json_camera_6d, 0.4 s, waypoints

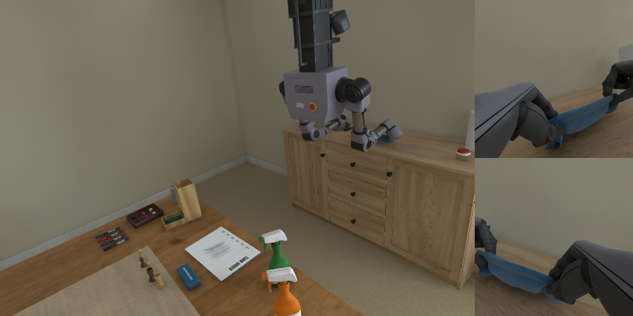R 1027 -146 2056, 8 46 88, 56 -75 34, 0, tips 14 37 124, 21 49 125, 5 48 124, -12 43 56, -28 40 51. L 921 -176 2171, 72 69 6, -66 72 -22, 0, tips 15 -36 124, 21 -49 125, 5 -46 123, -12 -43 56, -28 -40 51. Base. Camera 1737, -16 -91 -39
{"right": {"position": [1.027, -0.146, 2.056], "rotation": [-0.823, -0.469, 0.321, 0.563, -0.752, 0.343], "gripper": 0.000, "thumb": [0.014, 0.037, 0.124], "index": [0.021, 0.049, 0.125], "middle": [0.005, 0.048, 0.124], "ring": [-0.012, 0.043, 0.056], "little": [-0.028, 0.040, 0.051]}, "left": {"position": [0.921, -0.176, 2.171], "rotation": [0.200, -0.120, -0.972, -0.661, 0.716, -0.225], "gripper": 0.000, "thumb": [0.015, -0.036, 0.124], "index": [0.021, -0.049, 0.125], "middle": [0.005, -0.046, 0.123], "ring": [-0.012, -0.043, 0.056], "little": [-0.028, -0.040, 0.051]}, "base": [0.000, 0.000, 0.000]}

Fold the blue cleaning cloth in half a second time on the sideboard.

{"right": {"position": [0.993, -0.104, 2.041], "rotation": [-0.832, -0.460, 0.310, 0.548, -0.768, 0.331], "gripper": 0.000, "thumb": [0.019, 0.071, 0.108], "index": [0.020, 0.031, 0.116], "middle": [0.005, 0.033, 0.116], "ring": [-0.012, 0.042, 0.056], "little": [-0.028, 0.040, 0.050]}, "left": {"position": [0.886, -0.134, 2.156], "rotation": [0.172, -0.125, -0.977, -0.648, 0.733, -0.207], "gripper": 0.000, "thumb": [0.019, -0.068, 0.109], "index": [0.020, -0.031, 0.116], "middle": [0.005, -0.035, 0.116], "ring": [-0.012, -0.043, 0.056], "little": [-0.027, -0.040, 0.051]}, "base": [0.000, 0.000, 0.000]}
